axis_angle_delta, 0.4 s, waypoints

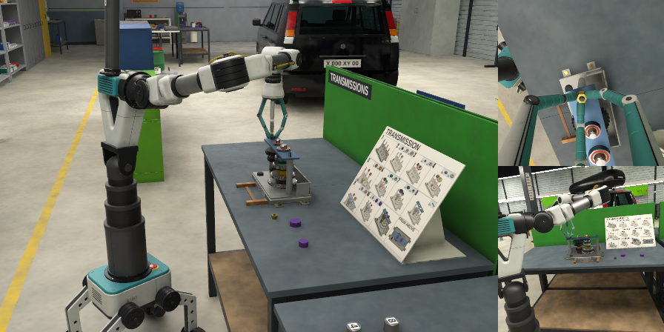R 418 -430 173, -1 0 -100, 24 -97 0, 11, tips 0 -12 199, 14 7 199, -8 4 199. Base. Camera -876 -1723 665, 64 70 -32, 74 -67 0

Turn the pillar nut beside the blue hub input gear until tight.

position: 0.2 -0.2 0.1; rotation: -0.01 -0.01 -1.00 53.4; gripper: 1.1; thumb: 0.0 2.1 -0.8; index: -2.2 -1.1 -1.0; middle: 2.2 -1.2 -1.1
base: 0.0 0.0 0.0
